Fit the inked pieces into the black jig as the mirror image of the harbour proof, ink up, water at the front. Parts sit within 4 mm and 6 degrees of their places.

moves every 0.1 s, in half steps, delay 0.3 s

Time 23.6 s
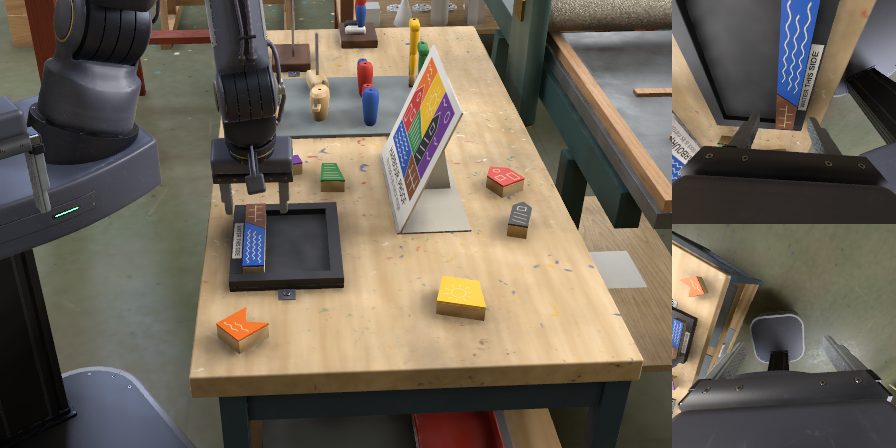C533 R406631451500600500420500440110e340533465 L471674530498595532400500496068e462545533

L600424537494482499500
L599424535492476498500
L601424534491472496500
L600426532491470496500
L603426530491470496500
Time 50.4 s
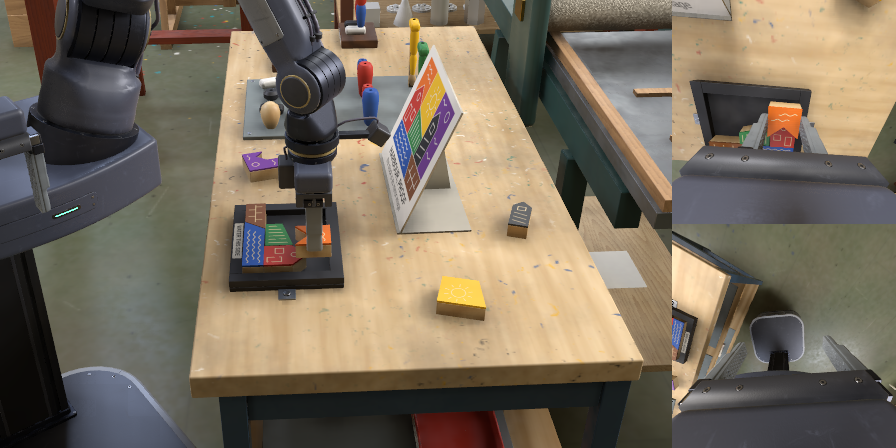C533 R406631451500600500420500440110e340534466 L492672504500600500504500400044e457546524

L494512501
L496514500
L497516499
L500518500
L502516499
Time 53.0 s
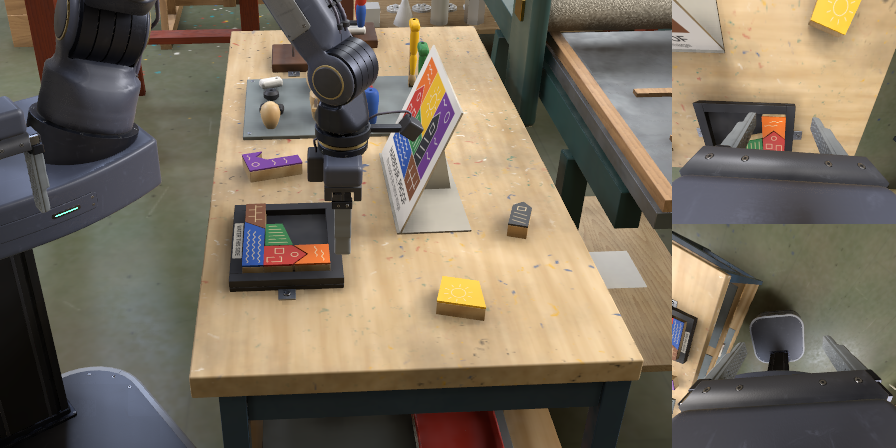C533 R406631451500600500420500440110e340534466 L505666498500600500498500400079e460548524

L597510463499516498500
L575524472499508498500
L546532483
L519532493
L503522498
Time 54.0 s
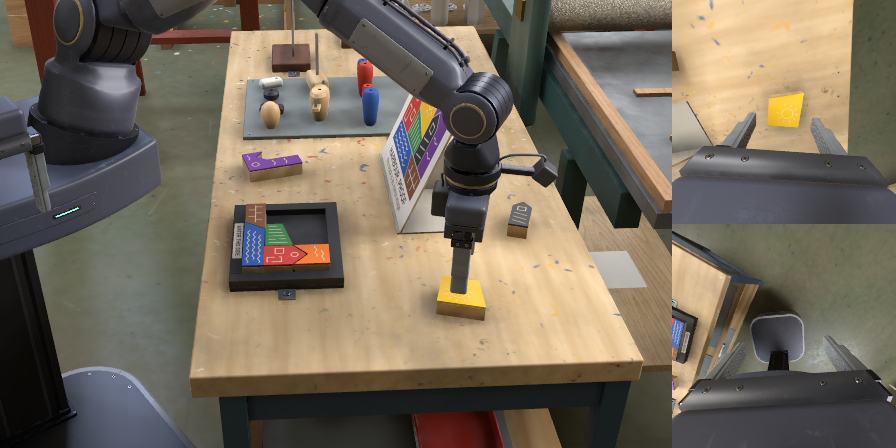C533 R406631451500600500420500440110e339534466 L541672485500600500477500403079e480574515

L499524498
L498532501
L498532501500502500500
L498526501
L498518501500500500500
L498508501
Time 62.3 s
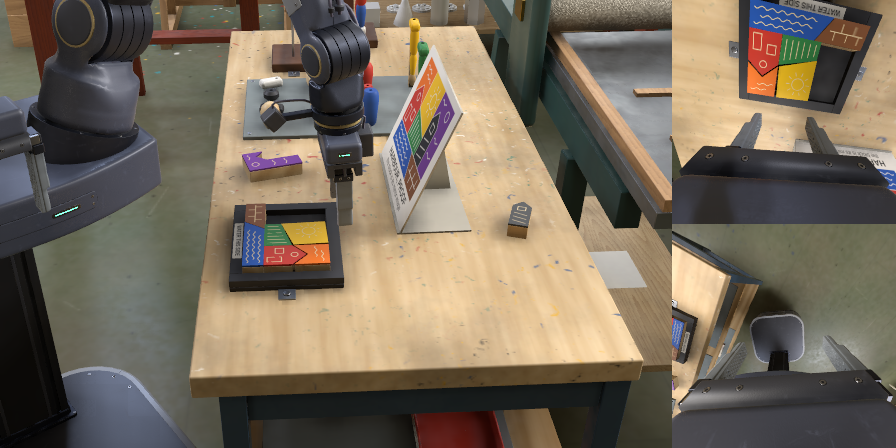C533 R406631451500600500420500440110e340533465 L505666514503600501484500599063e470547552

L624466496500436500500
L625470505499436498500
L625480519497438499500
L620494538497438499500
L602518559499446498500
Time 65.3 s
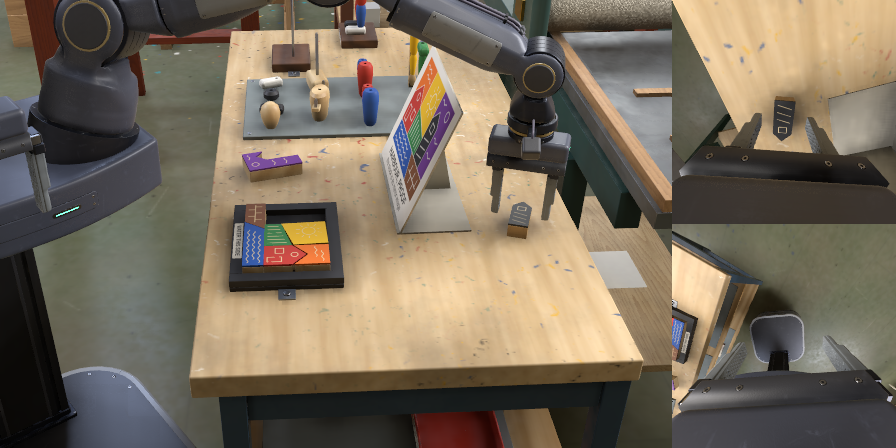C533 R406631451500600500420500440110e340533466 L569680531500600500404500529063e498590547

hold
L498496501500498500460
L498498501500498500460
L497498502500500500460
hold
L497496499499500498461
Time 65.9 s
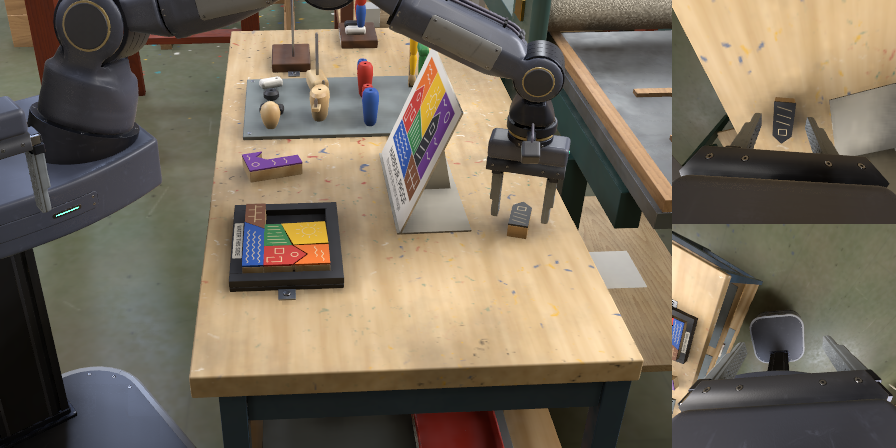C533 R406631451500600500420500440110e340533466 L569680531500600500404500529063e498591547

hold
L497498499500500500500
hold
L498494501
L497478499
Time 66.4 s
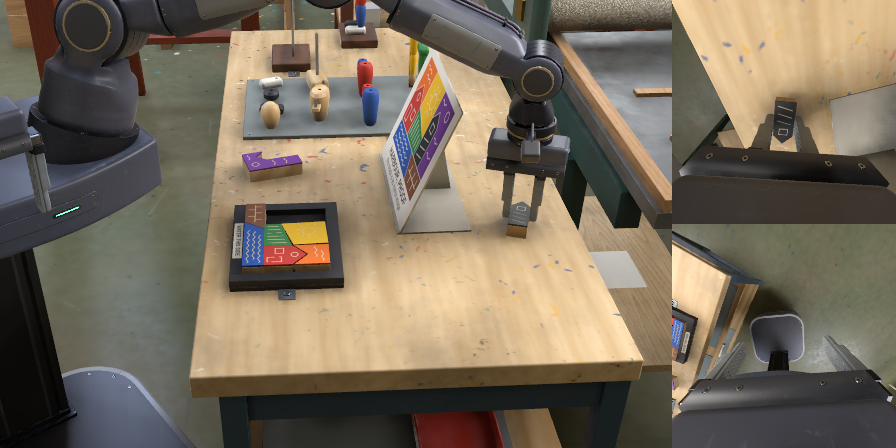C533 R406631451500600500420500440110e340533466 L569680531500600500404500529028e498591547

L496458490500500500490
L486442459
L473436427
L449436410500506500500
L421444415500514500500
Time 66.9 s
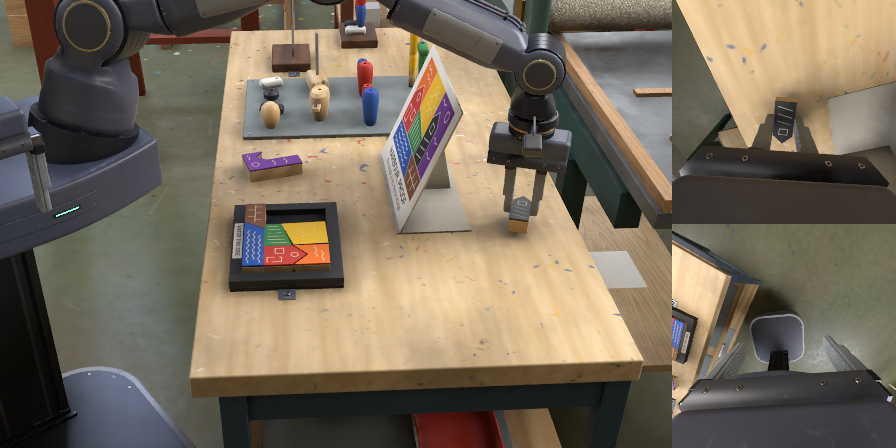C533 R406631451500600500420500440110e340533466 L569676531500600500404500529028e497589547

L394454439500530500500
L378464470500548500500
L367474498500562500500
L361482516500572500500
L363492529501574502500
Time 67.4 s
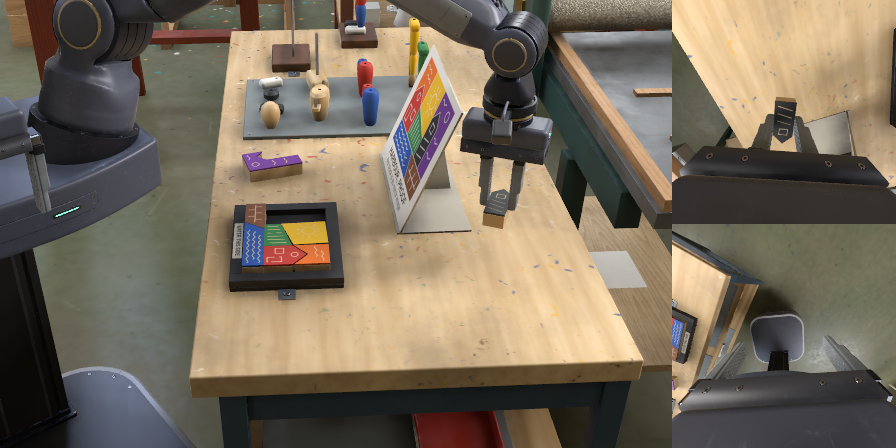C533 R406631451500600500420500440110e340533466 L553662511500600500408500540028e488570541

L366498534499574503500
L365504541499574503500
L371508542501570502500
L374516543501558502500
L382522538501542502500
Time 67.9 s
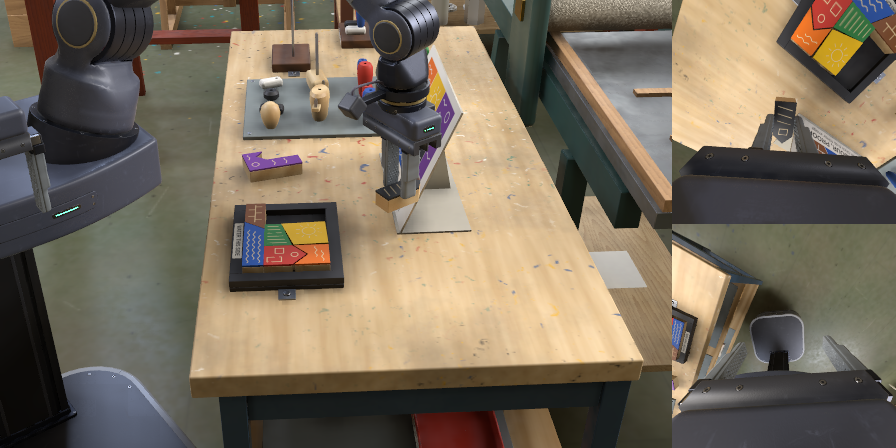C533 R406631451500600500420500440110e340533465 L518659515501600500449501586028e471548553

L401530531500524500500
L424534521500512500500
L457534510
L482530504
L494518501
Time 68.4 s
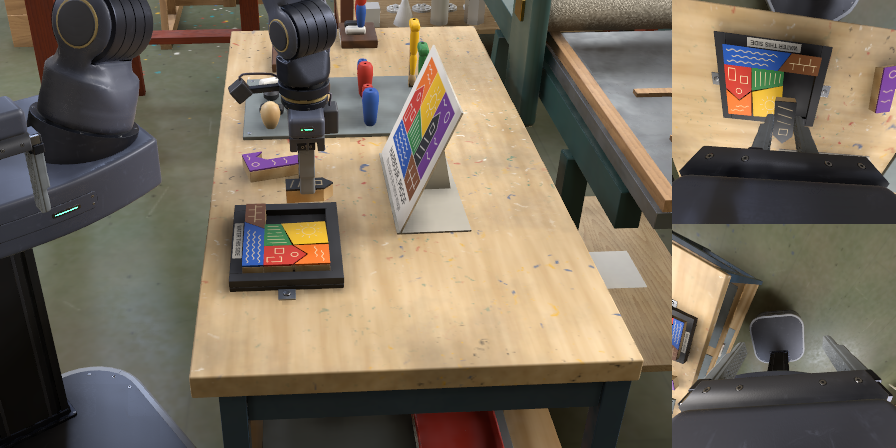C533 R406631451500600500420500440110e340533465 L487664525501600500493500600028e460540561

hold
hold
hold
hold
hold
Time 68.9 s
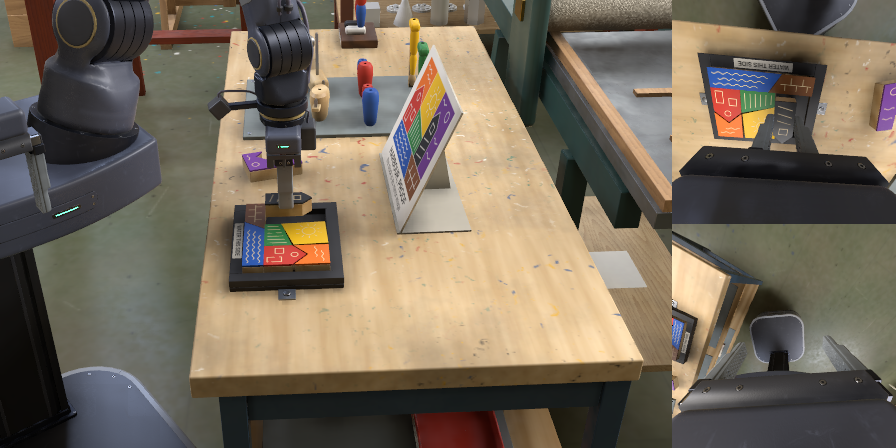C533 R406631451500600500420500440110e340533465 L482670527500600500495500600028e463542559

L499500503
hold
hold
L500500500
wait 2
L497502502
L497508502
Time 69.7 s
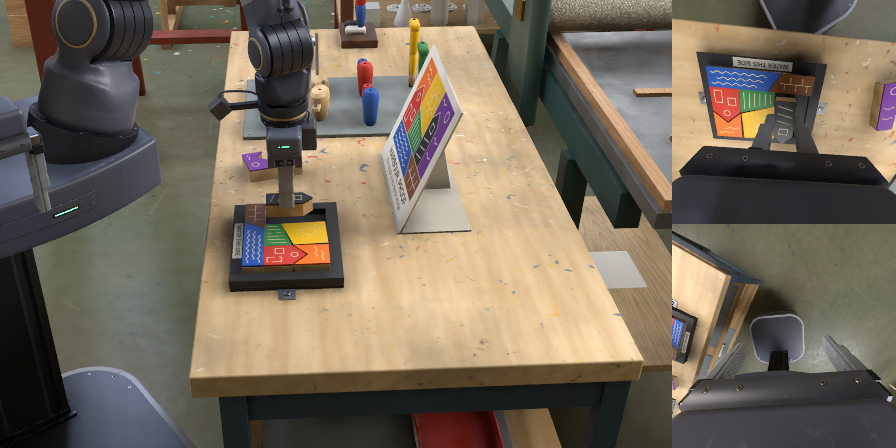C533 R406631451500600500420500440110e340533465 L482670527500600500495500600028e463542559

L498512501
L500512500
L498512501
L498512501
L498514501
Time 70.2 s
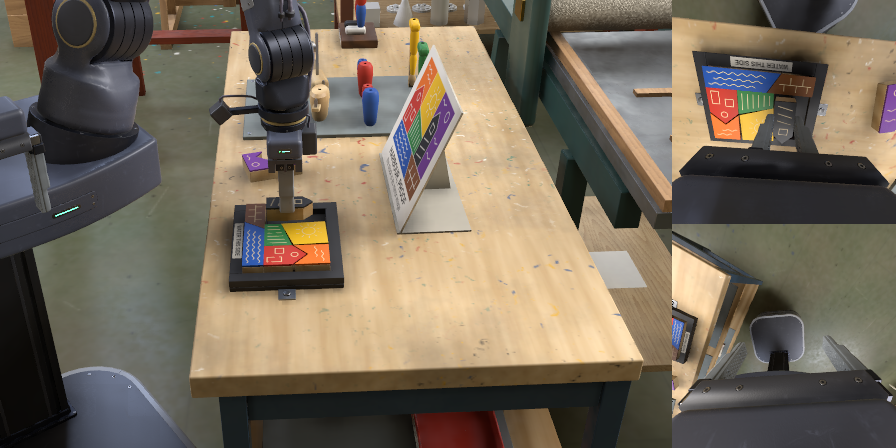C533 R406631451500600500420500440110e340533465 L482672527500600500495500600028e465543557

L497516499
L496512498
L493508497
L496504498
hold
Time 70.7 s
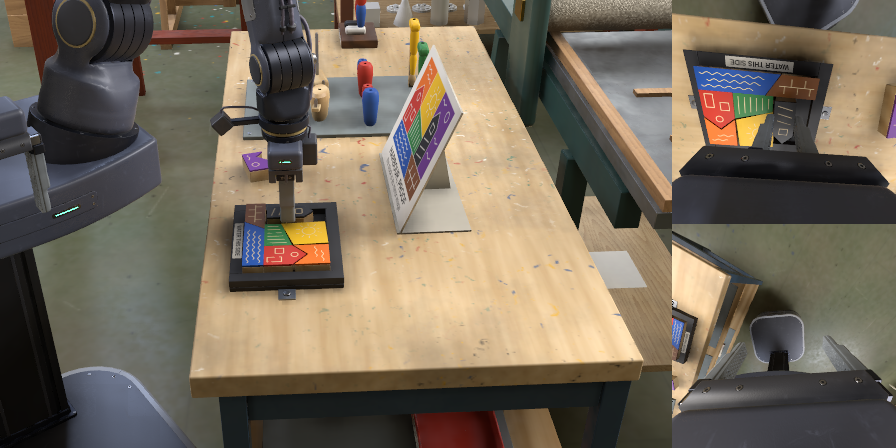C533 R406631451500600500420500440110e340533465 L482676527500600500495500600028e468545555

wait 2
L498498501500500500540
L498498501500500500540
L498498501500500500540
L498500501500500500540
L498500501500500500540
hold
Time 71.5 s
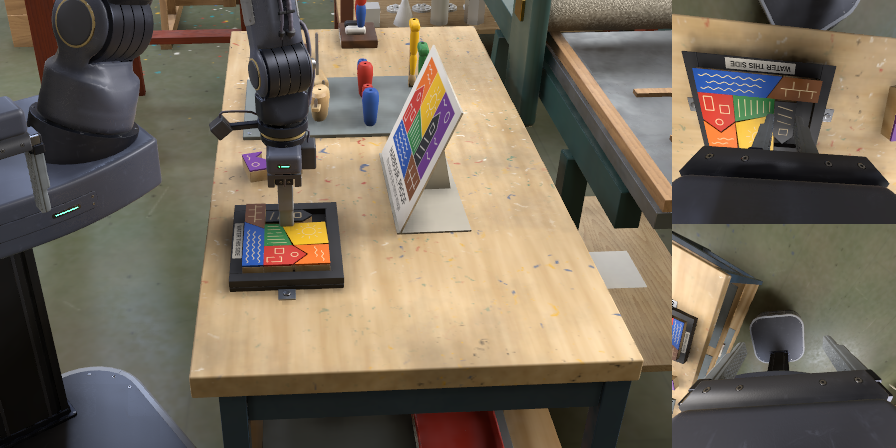C533 R406631451500600500420500440110e340533465 L481677526500600500495500600028e469546553

hold
hold
L497486502
L497466502
L492446521500498500500
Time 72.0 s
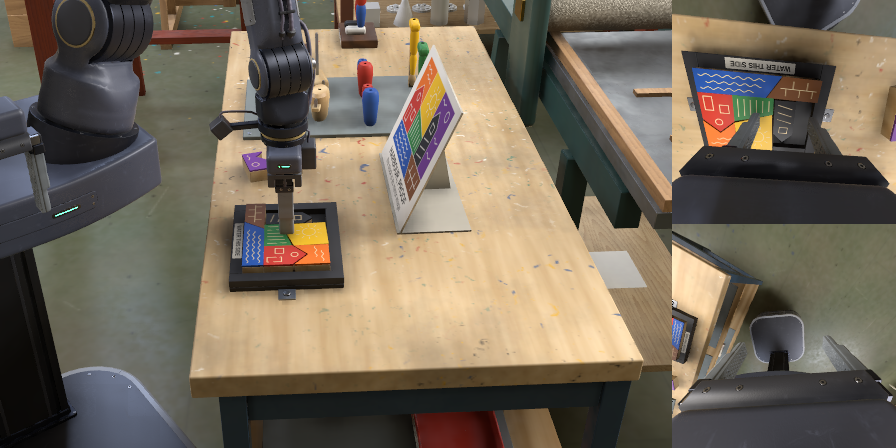C533 R406631451500600500420500440110e340533465 L482677527500600500495500600069e469546553

L484438557500494500500
L472446595500486500500
L464466621500478500500
L460482636500474500500
L460496636500474500500
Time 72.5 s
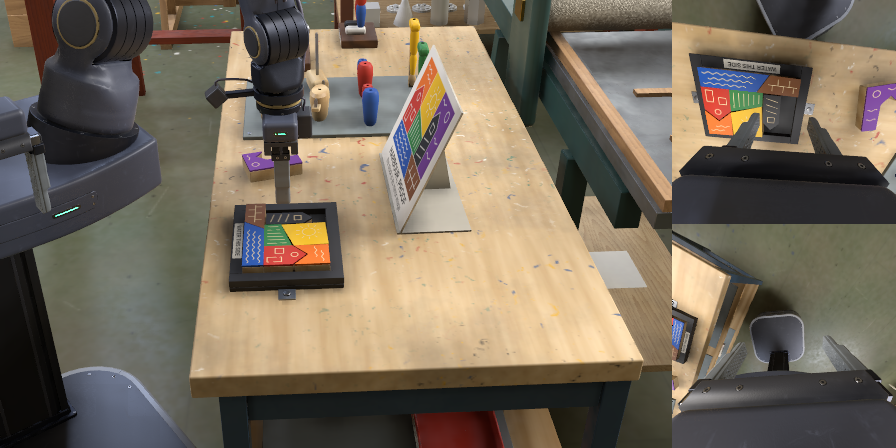C533 R406631451500600500420500440110e340533465 L479666534500600500492500600069e459540563

L466508623501478502500
L472524602501486502500
L482534565502494499500
L489538535
L496530512
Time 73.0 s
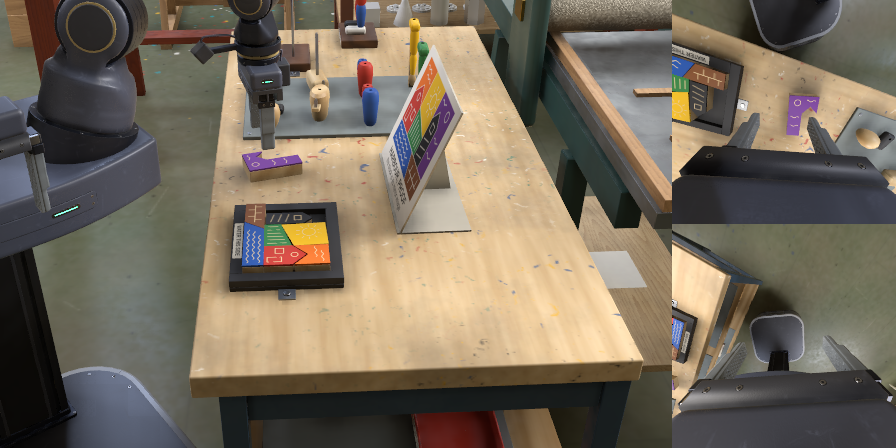C533 R406631451500600500420500440110e340533465 L470665568500600499471501596069e441534573

hold
L498502501
hold
hold
L496512500500500500512
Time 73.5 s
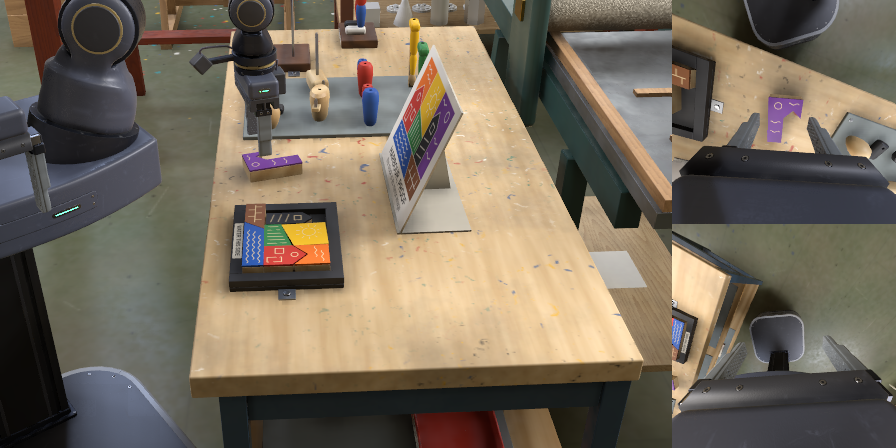C533 R406631451500600500420500440110e340533465 L469672574500600500469500595069e450537573

L494524501
L494532501e541524510
L496532500e544528510
L496528500e538524507
L497518499500500500500
L498510501
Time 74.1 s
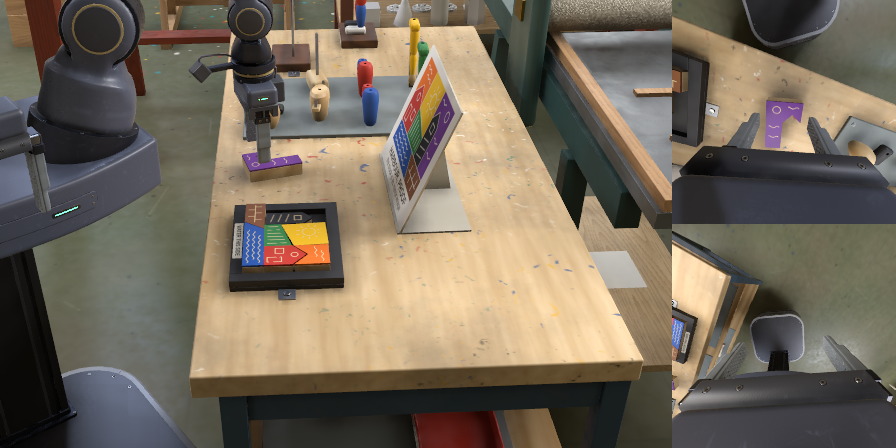C533 R406631451500600500420500440110e340533465 L468676574500600500470500595073e456540574

hold
hold
hold
L497496499500500500467
hold
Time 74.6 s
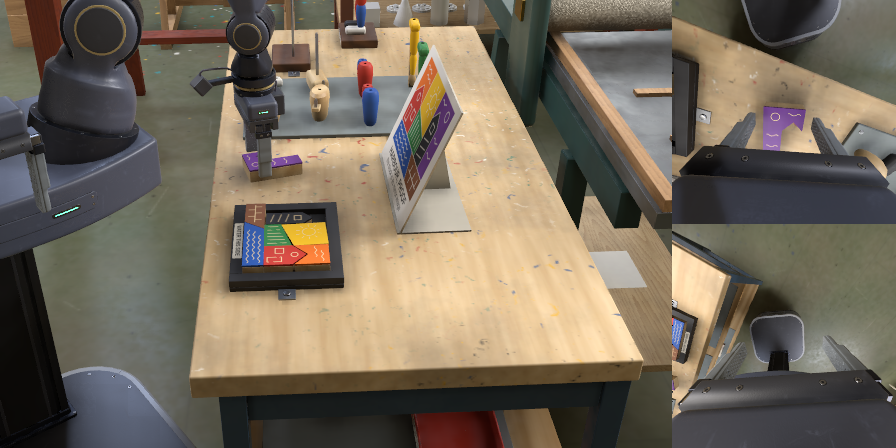C533 R406631451500600500420500440110e340534465 L468681574500600500469500595081e462544575

hold
L498494501
L498478501
L501460497500496500500
L507446484500478500500
L513444471500460500500
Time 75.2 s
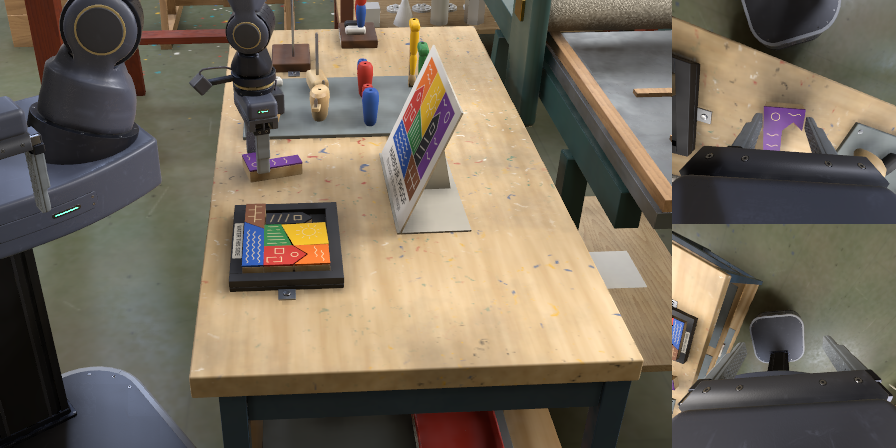C533 R406631451500600500420500440110e340534465 L468680574500600500469500595057e461543575

L518454465500440500500
L520472464500428500500
L518484465500422500500
L517486466500420500500
L515488467499420498500
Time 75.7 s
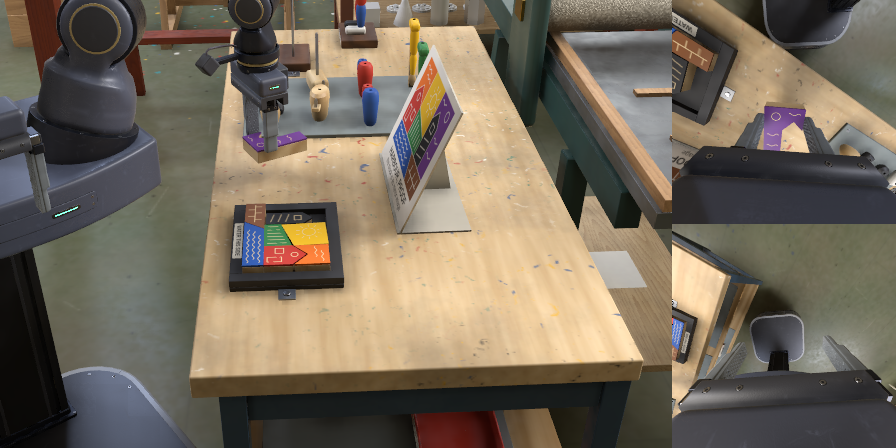C533 R406631451500600500420500440110e340534465 L471668569500600500445500583056e446535573

L518490468499418498500
L518492468500418500500
L518492465500418500500
L517492466500420500500
L518492468499420498500e513504499
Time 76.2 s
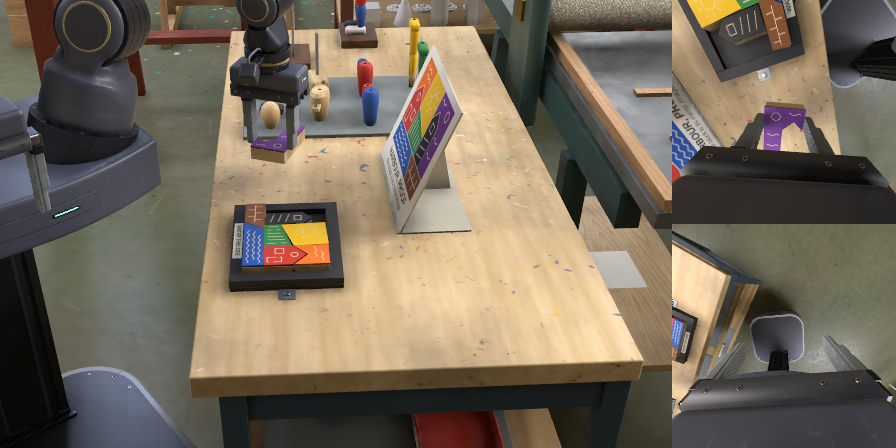C533 R406631451500600500420500440110e340534465 L475665560500600500404500526056e445535572

L516494469500420500500e513506499
L516494469500420500500e515506493
L516496464498420501500
L517496466499420498500
L517496466499418498500
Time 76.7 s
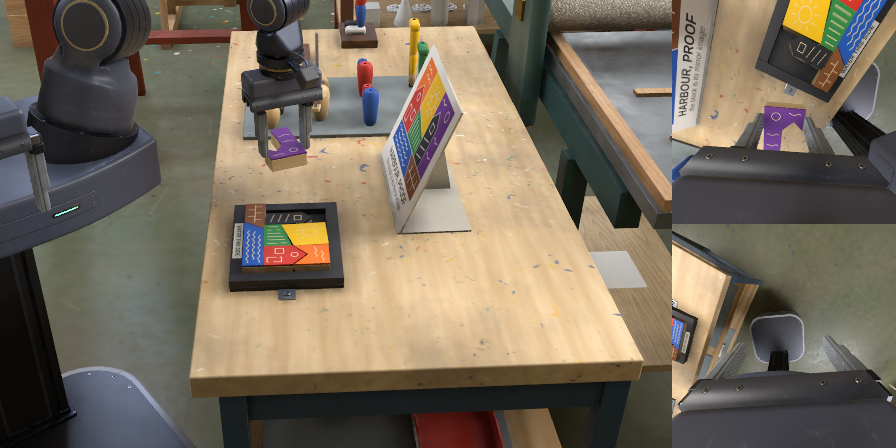C533 R406631451500600500420500440110e340533465 L481663551500600500411500454056e448536571

L518496465500420500500
L521500461500424500500
L521504459500432500500
L522516456499448498500
L521528459499466498500
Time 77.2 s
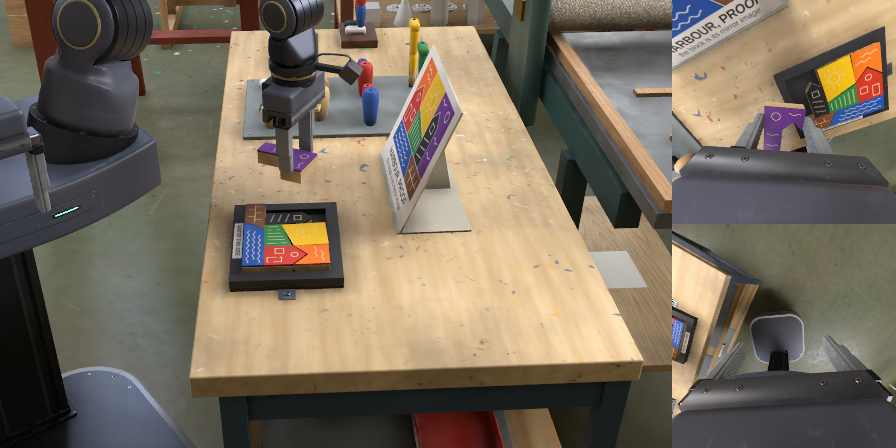C533 R406631451500600500420500440110e340534465 L486662542500600500464500407056e453537567

L513532475
L505530490
L497518499
L497504502500498500500
hold
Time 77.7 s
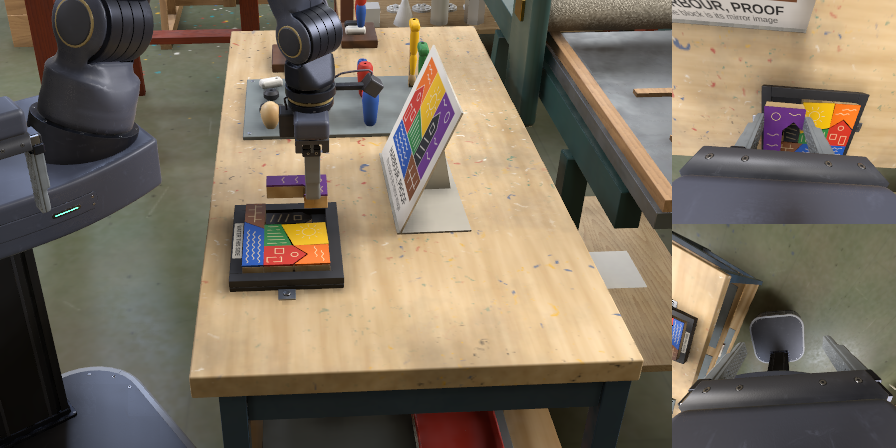C533 R406631451500600500420500440110e340534465 L491668531500600500504500400056e462541557

hold
L497502499
L496506498
L496510498
L497512499
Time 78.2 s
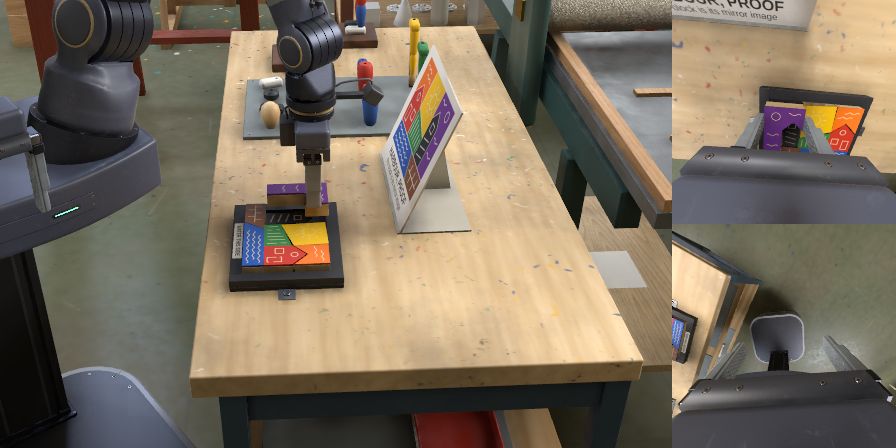C533 R406631451500600500420500440110e340533465 L491670531500600500505500400056e464542556

L497512499
L494512499
L494514499
L497514499
L498514501
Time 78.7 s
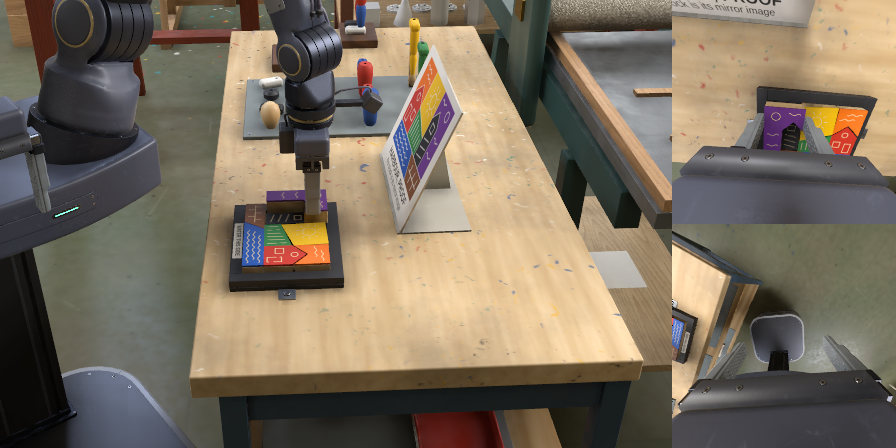C533 R406631451500600500420500440110e340534465 L491673531500600500505500400056e466544554

L499510503
L498504501
hold
hold
L498498501
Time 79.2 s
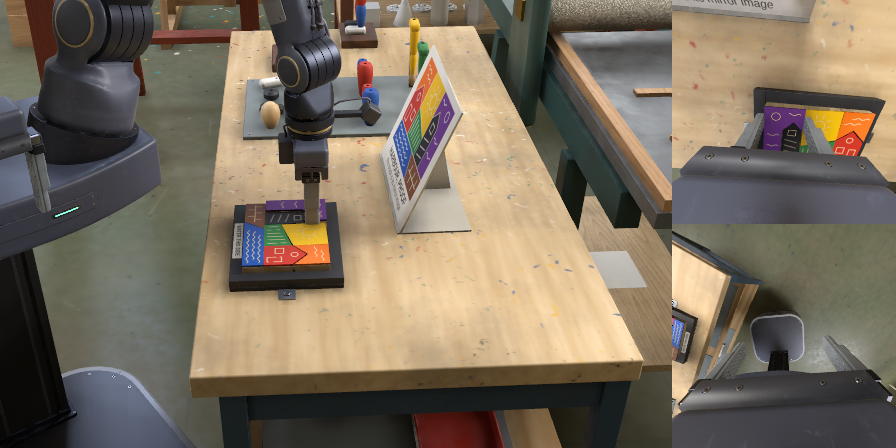C533 R406631451500600500420500440110e340534465 L491677531500600500505500400056e469546552

L498500501500500500510
L498500501500500500509
L498498501
hold
L498494501
L498476501
L496452498
L488418491
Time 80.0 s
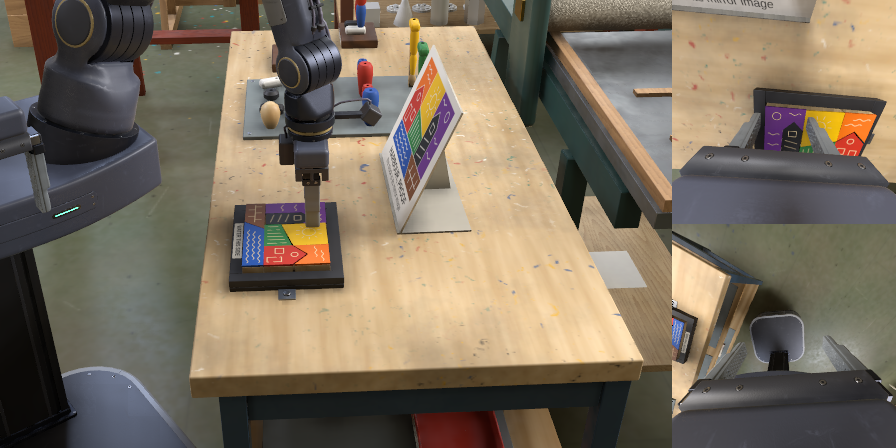C533 R406631451500600500420500440110e340533465 L491677531500600500505500400065e469546551

L475392483
L453394463
L435418449
L434452447
L445480457
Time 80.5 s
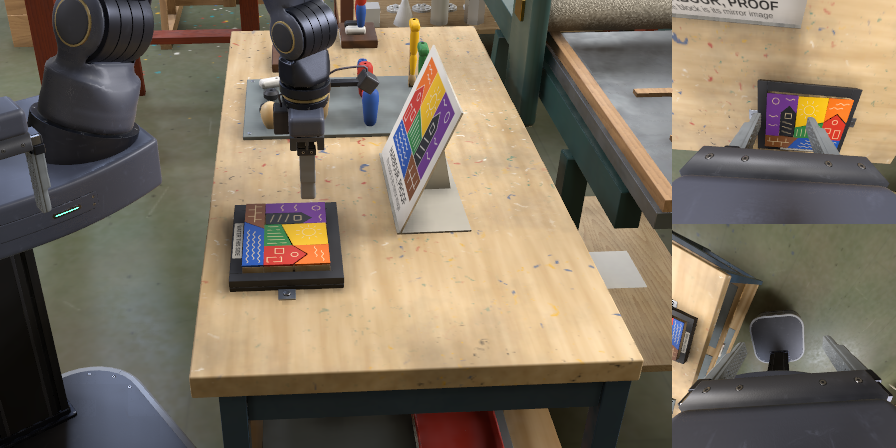C533 R406631451500600500420500440110e340533465 L489661529500600500505500400065e456538560

L465508474
L484524489
L494520499
L498506501
hold
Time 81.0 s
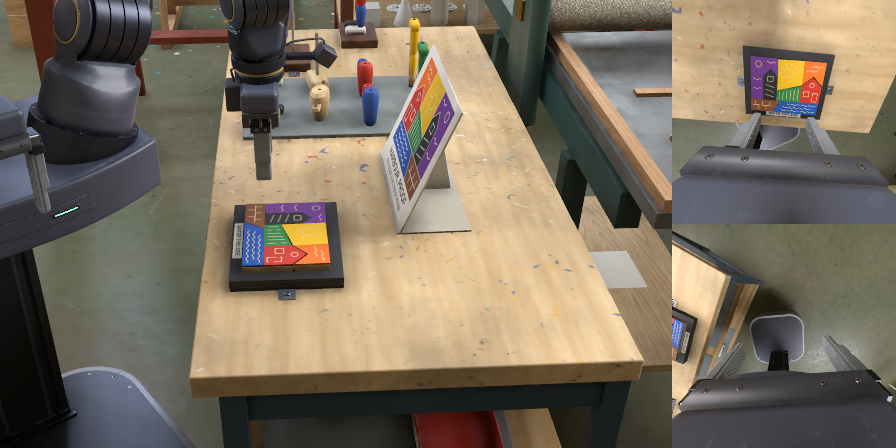C533 R406631451500600500420500440110e340534465 L475651517500600500505500400065e448535563

hold
hold
hold
hold
hold
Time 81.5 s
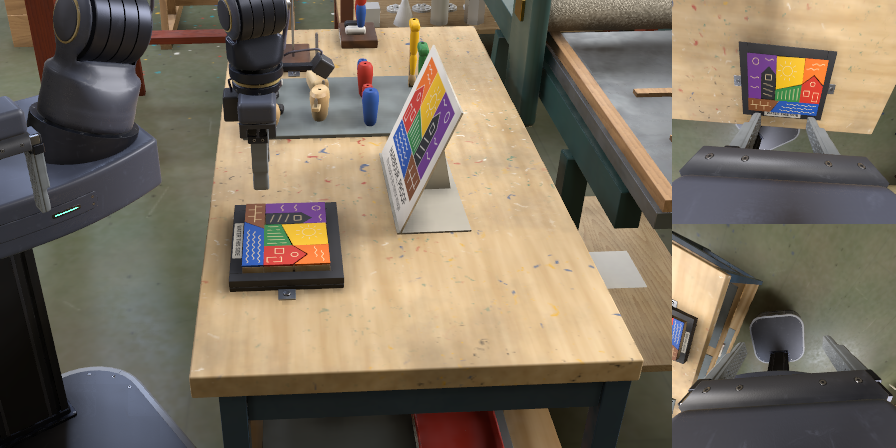C533 R406631451500600500420500440110e340533465 L474653517500600500505500400065e450535561

hold
hold
hold
hold
hold
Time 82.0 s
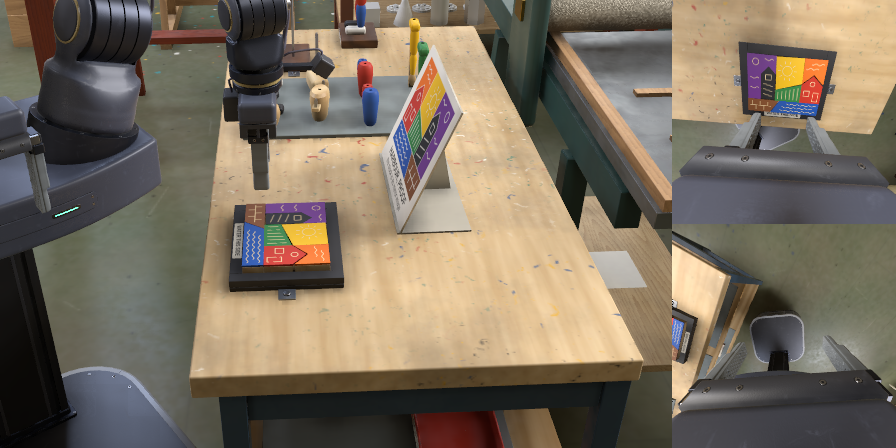C533 R406631451500600500420500440110e340534465 L474653517500600500505500400065e450535561

done
